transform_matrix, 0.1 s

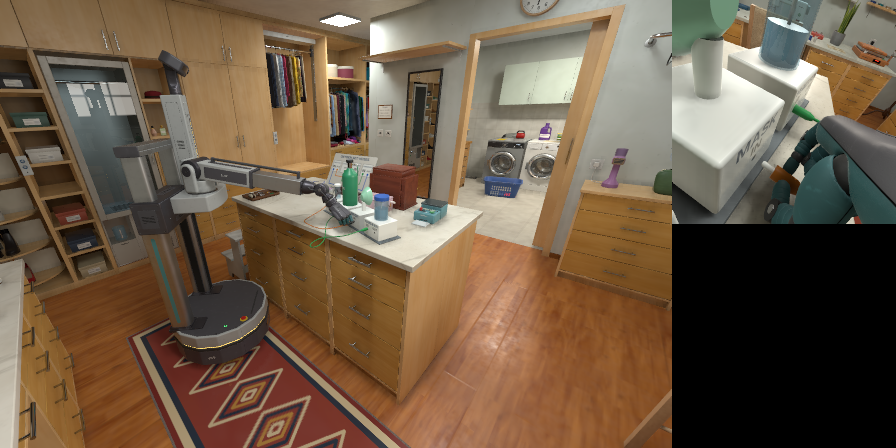R 857 -293 911, 28 18 -94, 52 -85 -1, 0, tips 19 37 104, 18 60 105, 7 32 69, -8 29 64, -17 31 56. Base. Camera 686 -1610 1475, 7 92 -39, 100 -9 -3
matrix: 0.804 0.523 0.284 0.857 0.491 -0.852 0.181 -0.293 0.336 -0.006 -0.942 0.911; gripper: 0.000; thumb: 0.019 0.037 0.104; index: 0.018 0.060 0.105; middle: 0.007 0.032 0.069; ring: -0.008 0.029 0.064; little: -0.017 0.031 0.056
base: 0.000 0.000 0.000

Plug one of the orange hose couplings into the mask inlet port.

matrix: 0.803 0.523 0.284 0.862 0.491 -0.852 0.181 -0.290 0.336 -0.006 -0.942 0.910; thumb: 0.019 0.048 0.095; index: 0.021 0.049 0.100; middle: 0.007 0.033 0.069; ring: -0.008 0.029 0.063; little: -0.016 0.031 0.057
